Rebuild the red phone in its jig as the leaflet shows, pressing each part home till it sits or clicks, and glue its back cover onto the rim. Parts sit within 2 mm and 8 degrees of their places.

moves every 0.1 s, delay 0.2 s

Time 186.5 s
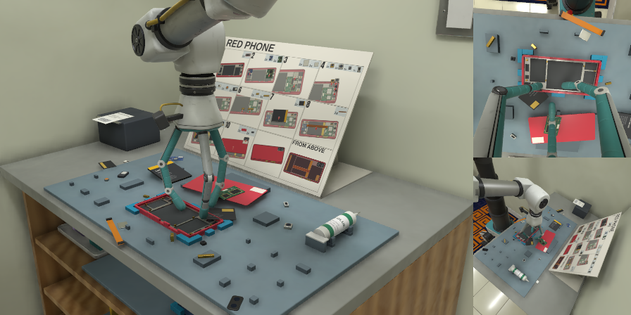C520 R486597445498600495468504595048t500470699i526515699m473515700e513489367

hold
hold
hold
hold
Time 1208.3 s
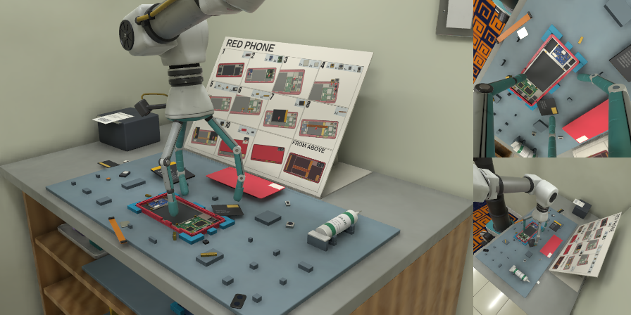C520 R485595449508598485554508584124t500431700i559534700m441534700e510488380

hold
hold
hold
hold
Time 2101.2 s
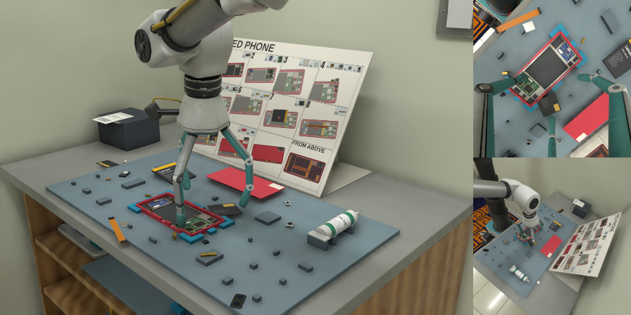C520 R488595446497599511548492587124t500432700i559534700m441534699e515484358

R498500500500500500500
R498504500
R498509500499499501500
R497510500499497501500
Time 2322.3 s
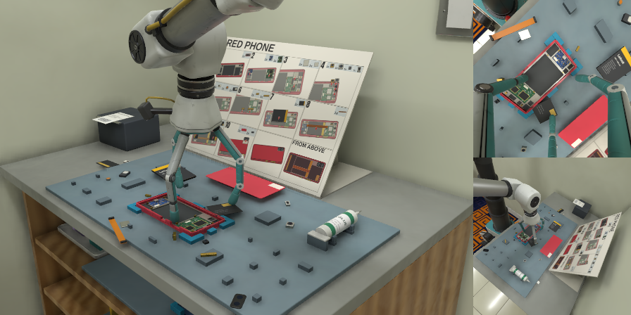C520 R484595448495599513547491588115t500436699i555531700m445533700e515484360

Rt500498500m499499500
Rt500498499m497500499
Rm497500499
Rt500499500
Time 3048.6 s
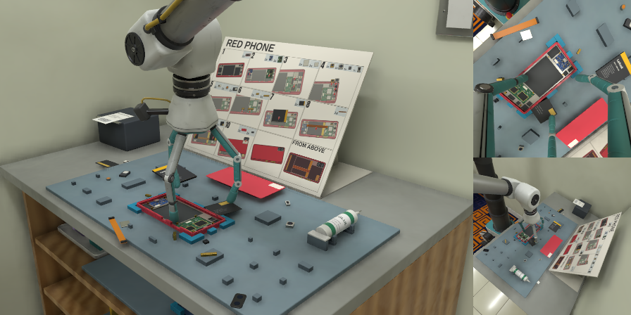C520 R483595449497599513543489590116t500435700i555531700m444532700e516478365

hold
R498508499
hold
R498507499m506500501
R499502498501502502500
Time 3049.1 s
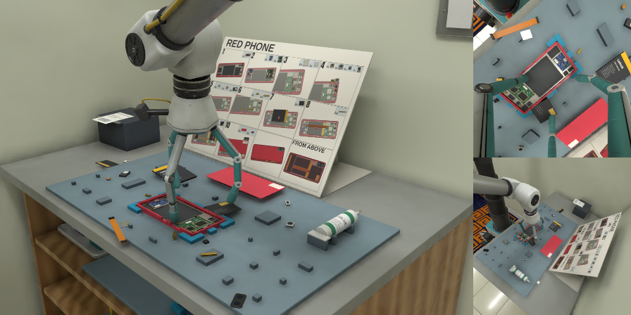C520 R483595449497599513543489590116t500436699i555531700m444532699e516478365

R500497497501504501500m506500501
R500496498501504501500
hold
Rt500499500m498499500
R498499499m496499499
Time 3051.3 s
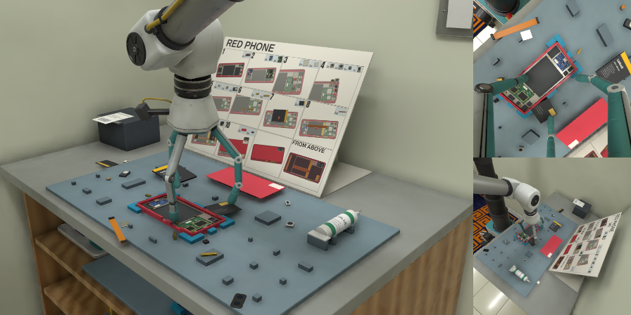C520 R483595449496599513543490590116t500436699i555531700m441530699e516478365

Rm508505502
Rm509505502
Rm509505501
Rm509504501
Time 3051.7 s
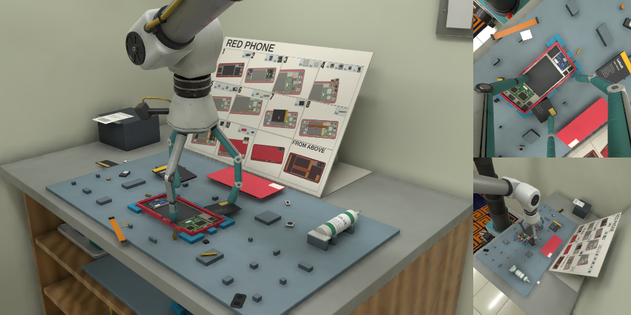C520 R483595449496599513543490590116t500436699i555531700m442531699e516478365

hold
Rt500501501
hold
Rm506501501
R497507498m505500501
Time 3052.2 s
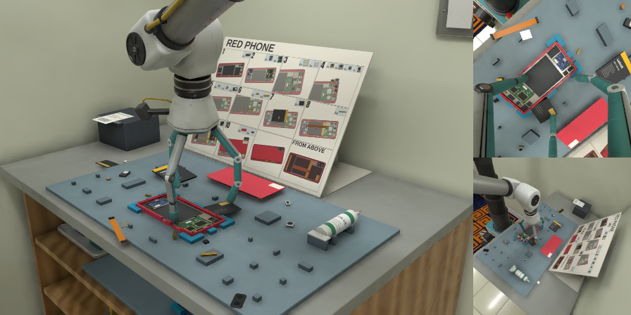C520 R483595449496599513543490590116t500435700i555531700m446534699e516478365

R499502498501502501500m505499501
R500497497501504501500m504498501
R500496497502504500500t500501500m503497501
Rm501496501
R498498498501501500500m497498500
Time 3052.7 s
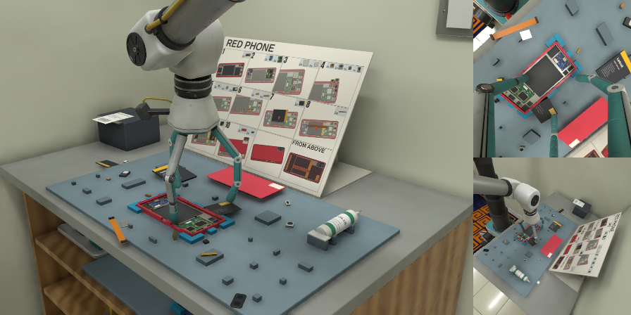C520 R484595448496599514544490589114t500436700i555531700m449536700e516478364

R498499500t500499500m495499499
hold
hold
hold
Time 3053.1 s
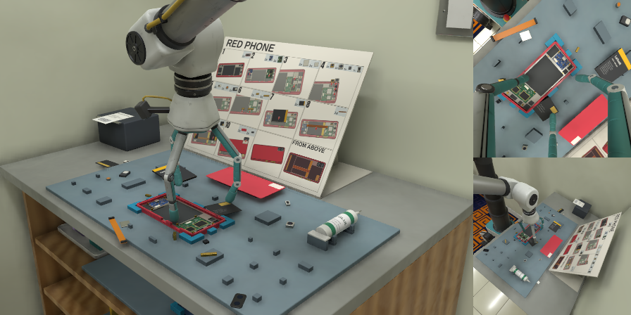C520 R484594448496599515546489588113t500437700i555531700m447532700e516478362

R498505499
R498510499
R497511500499497501500e499501509
R496508501499494501500e499499511
Re499500509
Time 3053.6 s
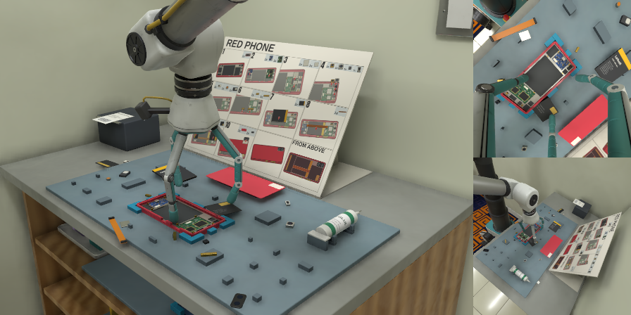C520 R484595448496599515547489588115t500436700i555531700m445532700e516478363

hold
R498507500m503503501
Rm504503502
Rm505504502
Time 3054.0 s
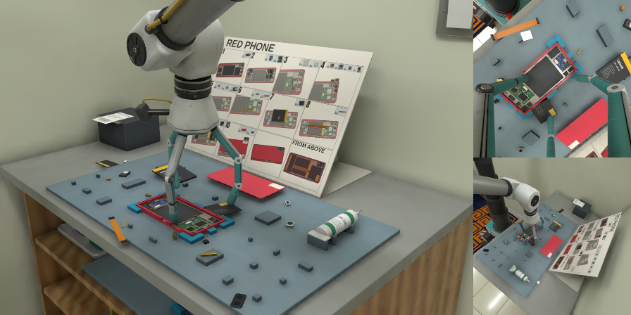C520 R483595449496599513543490590116t500436700i555531700m441530699e516478365

Rt500500499
Rm506505501
hold
Rt500501501m507505501
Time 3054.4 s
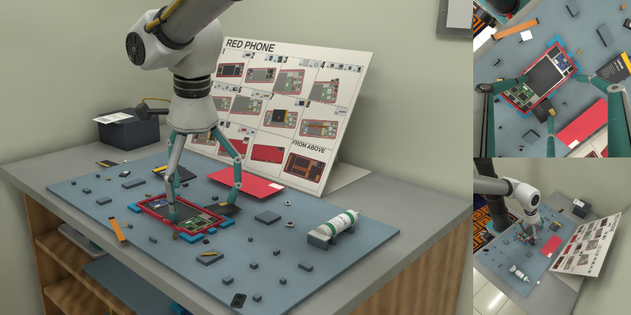C520 R483595449496599513543490590116t500436699i555531700m442530699e516478365

R498508499m507505502
R498508499501498502500
hold
hold
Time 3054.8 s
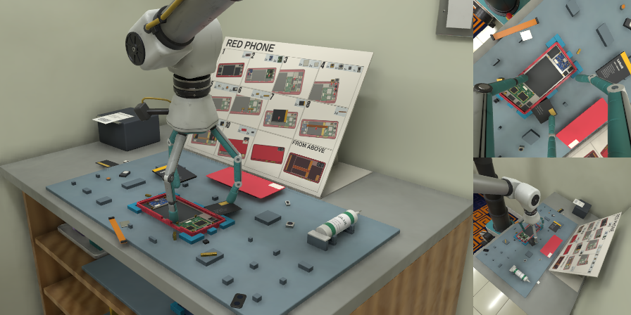C520 R483595449496599513543490590116t500435699i555531700m444533699e516478365

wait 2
Rt500502501m505501501
Rm504500501
R498507498m504499501
R499502498501502501500
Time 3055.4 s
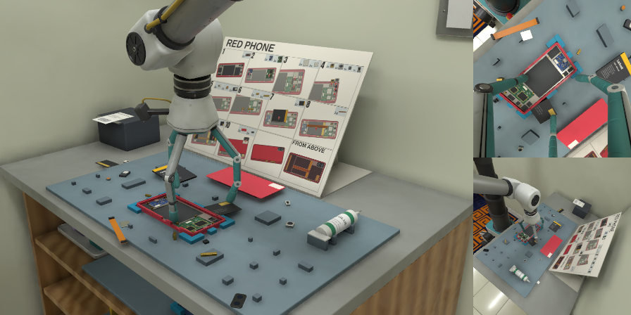C520 R483595449496599513542490590116t500435699i555531700m446535700e516478365

R501497497502505501500t500503501m503498501
R501496497m503497501
R499496497501503500500t500501500m500496500
Rt500499499m498498499
Rt500498499m497499499
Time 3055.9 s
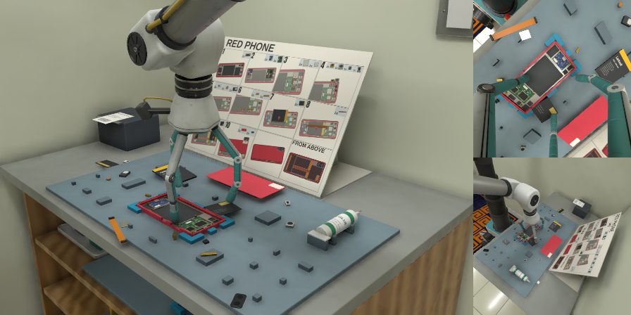C520 R484595448496599514546489588112t500438700i555531700m449534701e516478363

Rm497500499
hold
R499503500
R499508500
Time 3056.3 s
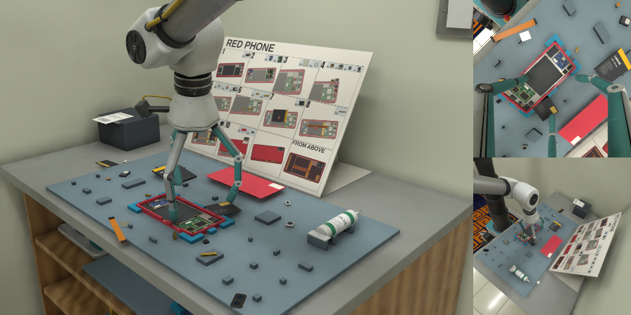C520 R484594448496599515547489588114t500436699i555531700m446532699e516478363

R498511500500498501500
R496510501500495501500
R496507501500494501500
Rm501501501
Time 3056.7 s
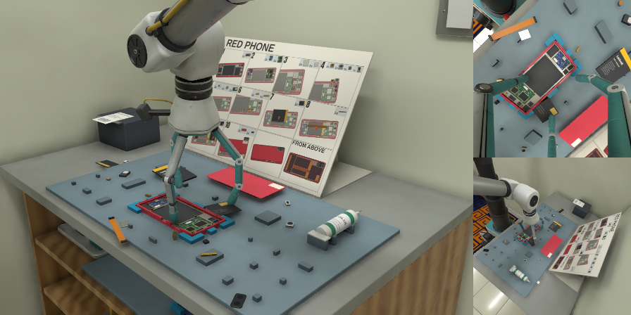C520 R484596448496599514546489588115t500436699i555531700m444531699e516478363

Rm503502501
Rm504503502
Rm504504502
Rt500500501m505504502
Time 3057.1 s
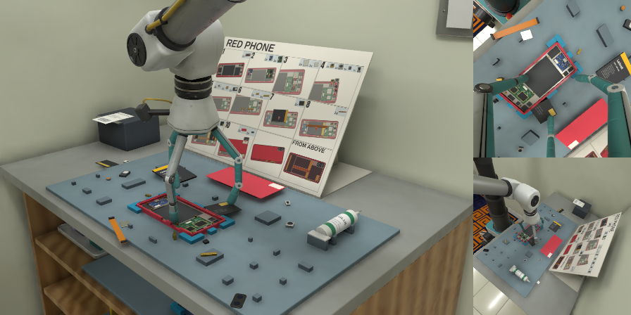C520 R483595449496599514542490590116t500436699i555531700m442530698e516478364

R498508499
Rm505503502
hold
Rm505502501
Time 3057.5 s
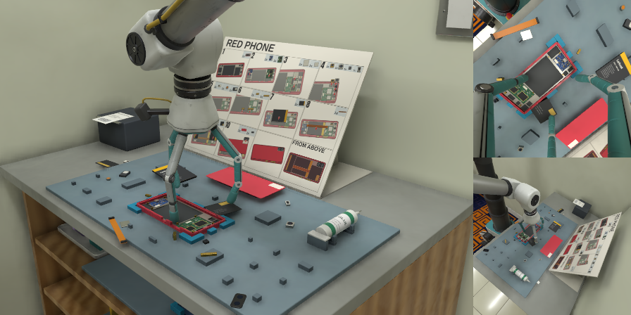C520 R483595449496599513542489590116t500435700i555531700m443532699e516478365

Rm505502501
Rt500501500
hold
Rm504500501
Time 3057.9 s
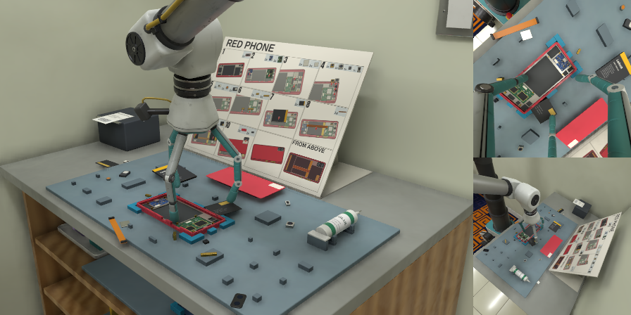C520 R483595449496599513542489590116t500435700i555531700m444533699e516478365

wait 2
Rt500502501
Rm504499502
hold
Rm504498502
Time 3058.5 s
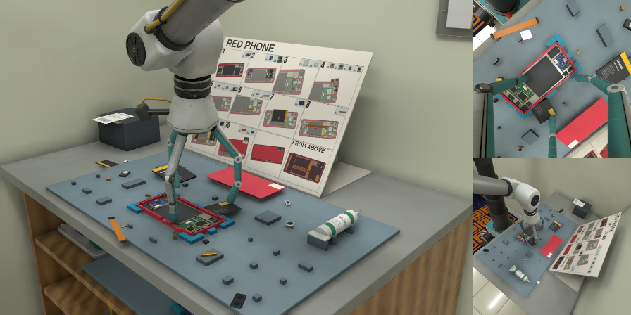C520 R483595449496599514542489590116t500435700i555531700m445534699e516478365

Rm504498501
hold
Rt500503500m504498501
Rm504497501
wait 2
R499501498501502501500
R500495497501504501500e502494496
R500495497501504501500m504496501e502494496
Rm501497500e501496498
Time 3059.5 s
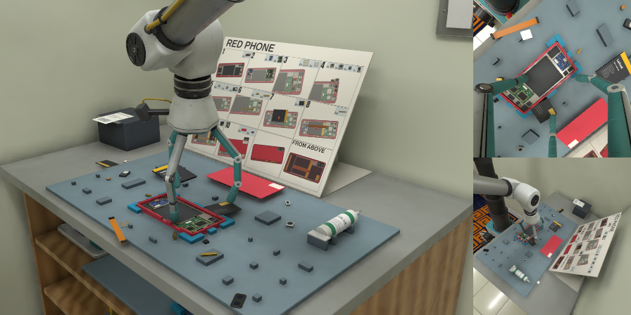C520 R483595449496599514543489590114t500437699i555531700m446533700e516478365

R497499499t500499500m498500500
R498500500t500498500m497502499
Rm497502499
hold
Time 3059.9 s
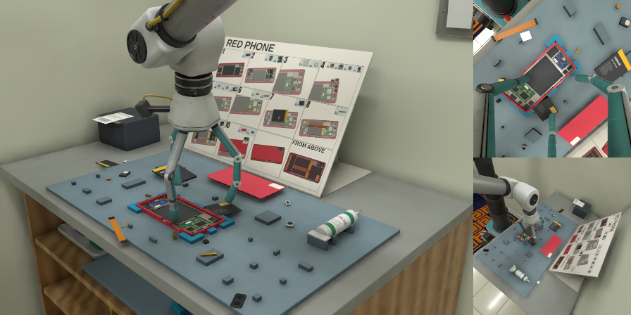C520 R484594448496599515546489588112t500437700i555531700m447530700e517477363

hold
R498506499
R498510499
R497511500500497500500
R496508501500494500500
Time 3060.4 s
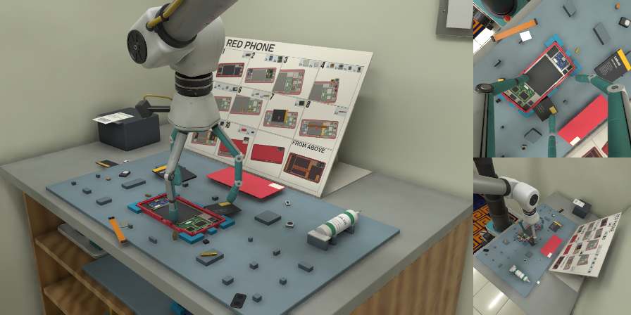C520 R484594448496599515546489588115t500436700i555531700m445532699e517477363

R496508501
hold
Rm503502501
Rm504503502
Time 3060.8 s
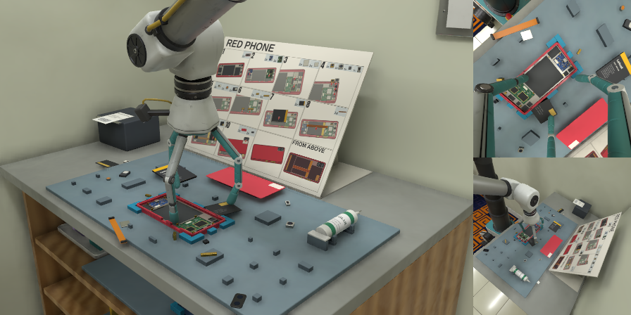C520 R483595449495599514542489590116t500436699i555531700m442530698e516478364

hold
Rm505503502
hold
hold
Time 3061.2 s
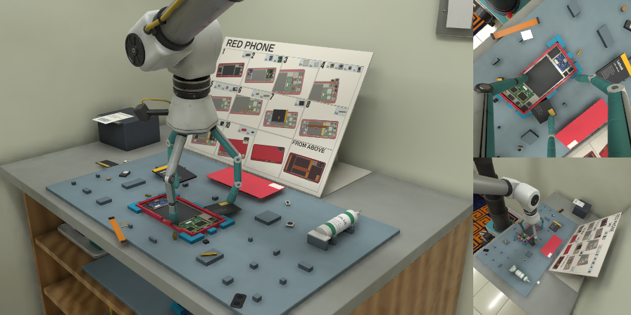C520 R483595449496599514542489590116t500435699i555531700m442531699e516478365

Rm505502502
Rt500501501
hold
Rt500502501
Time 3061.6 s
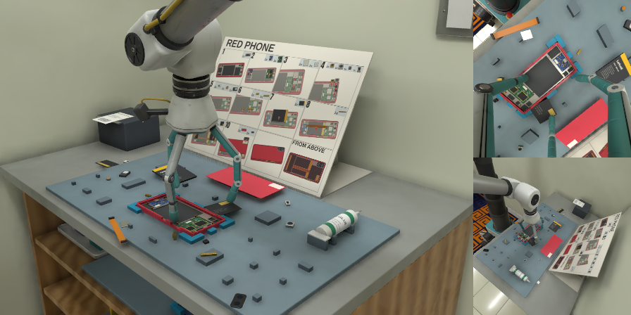C520 R483595449497599514542489590116t500435699i555531700m443532699e516478365

Rt500502500
hold
Rm504500501
hold
Rt500503501
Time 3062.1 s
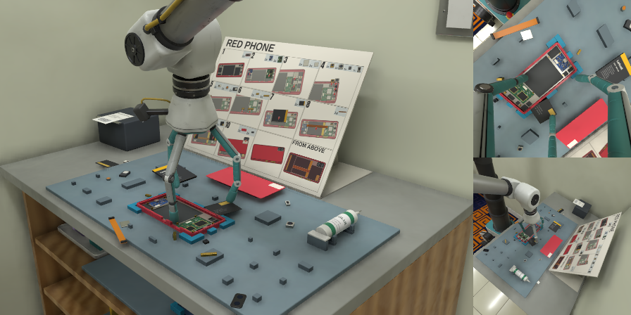C520 R483595449497599514542489590116t500435699i555531700m444533700e516478365

R498507498m504499501
R499502498501502502500
R500497497501505501500
R500496497
Rm501497501
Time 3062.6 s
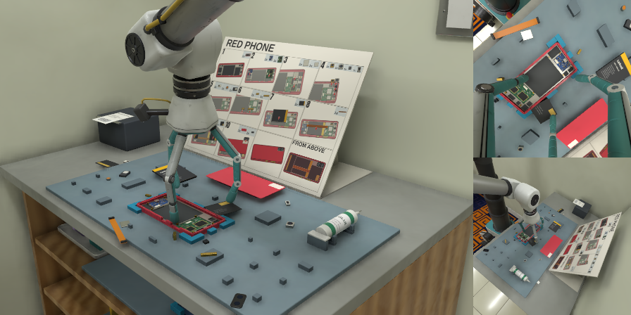C520 R483595449496599514543489590115t500437700i555531700m446534700e516478365

Rt500498500m498499500
Rt500498499m497500499
R499500500
Rm498500499
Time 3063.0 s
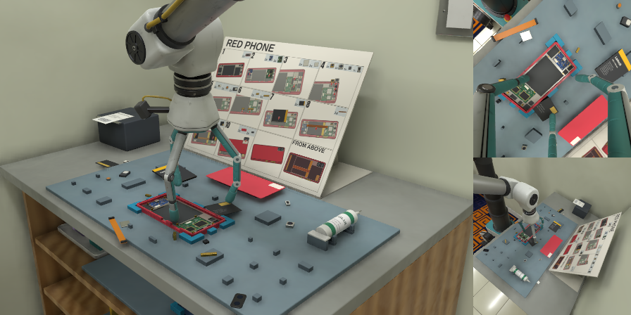C520 R484594448496599515546489588113t500437700i555531700m447532701e516478363

R499503500
R498508500
R497511500500499501500
R496509501500495501500
R496507501500494501500
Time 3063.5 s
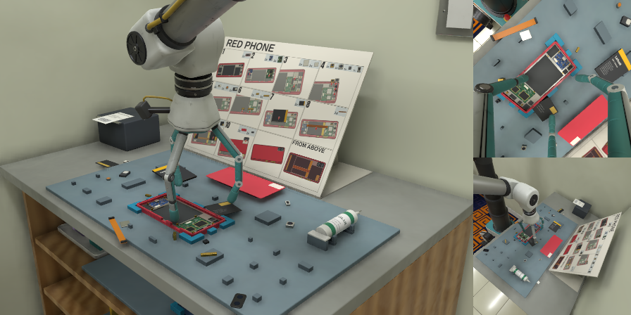C520 R484595448496599515546489588115t500436699i555531700m445532699e516478363

hold
Rt500500501m503502501
Rm505503502
hold
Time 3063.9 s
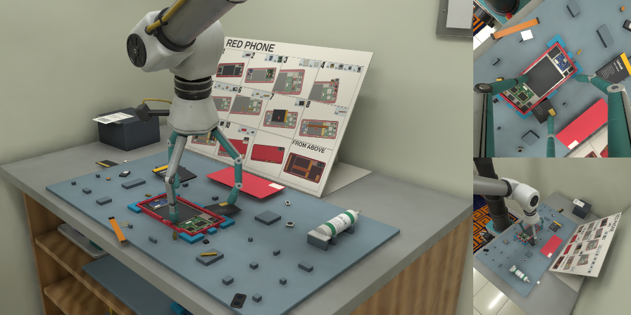C520 R483596449495599514542489590117t500436699i555531700m441530698e516478364

R498508499m506503502
hold
hold
Rm506502502
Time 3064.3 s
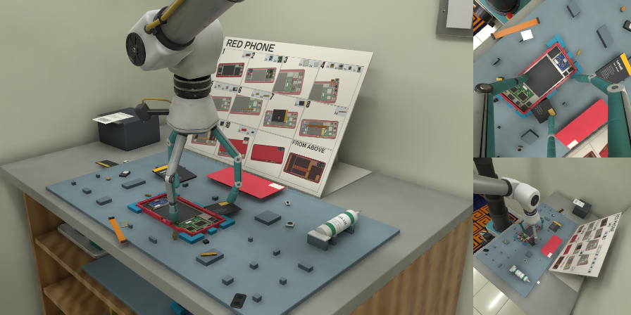C520 R483595449496599514542489590117t500435700i555531700m442531699e516478365

Rt500501501
hold
Rt500502500m506501501
Rt500502500
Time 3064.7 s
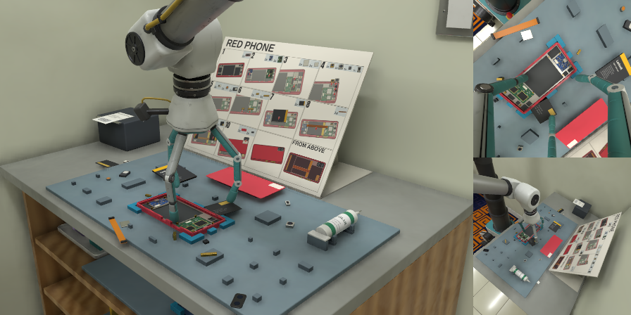C520 R483595449496599514542489590116t500435700i555531700m443533699e516478365

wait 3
Rt500502501m505499502
hold
R498505498501501502500e500499501
R500499497501504501500t500503500m504498501
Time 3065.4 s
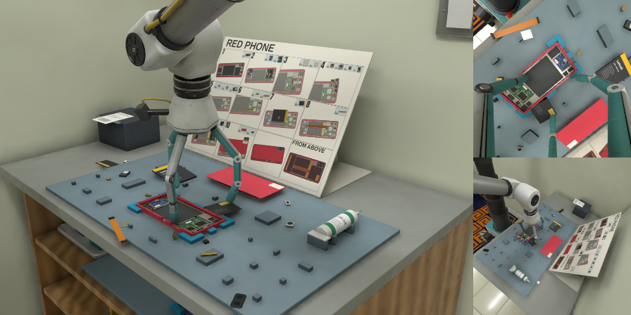C520 R483595449496599514541489590116t500435700i555531700m445534699e516478365

R500497497501505501500
R500496498
Rt500499500m500497500
Rt500498500m497499500
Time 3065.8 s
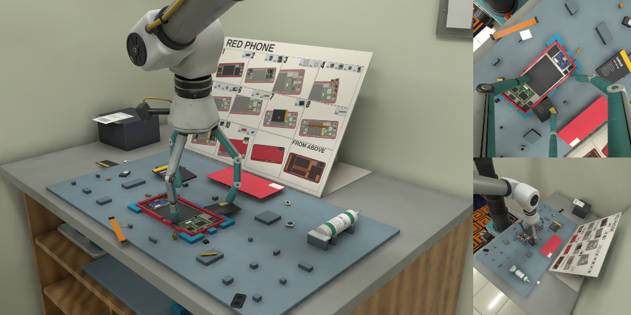C520 R484595448496599514545489589112t500438700i555531700m449533700e516477364

R498500500m496500499
Rm497501499
R498501499
R498505499
R498510499
